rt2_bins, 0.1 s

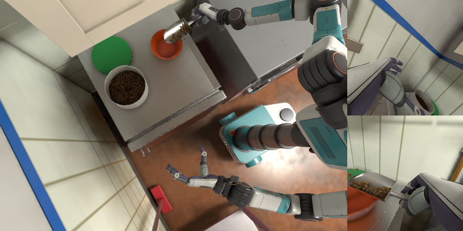R 109 -688 94, 55 -19 -81, 8 -95 29, 6, tips 15 37 121, 23 60 122, 6 57 121, -8 28 64, -17 31 56. L 470 -168 317, 0 -96 -26, -99 3 -13, 93, tips 20 20 118, 24 -117 111, 5 -107 122, -13 -105 120, -28 -102 98. Camera 478 -232 1207, -6 -10 -99, -87 50 0

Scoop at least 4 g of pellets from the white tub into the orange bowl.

0 129 126 132 126 140 131 255 128 128 128 128 128 128 128 128 128 128 128 128 128 128 128 128 128 128 128 128 128 0 128 128 128 128 128 128 128 128 128 128 128 128 128 128 128
